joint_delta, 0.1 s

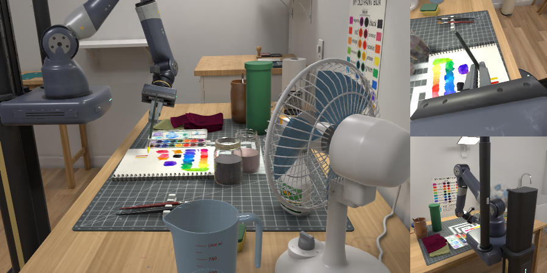R joints -20 56 109 -55 60 150, 360 -60 147, -10 -79 -61, -98 -4 21, 7. Torso joints 574. Base. Camera 634 -1318 488, -8 95 -31, 100 7 -4

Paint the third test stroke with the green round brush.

R504419513527537444493 B500500500
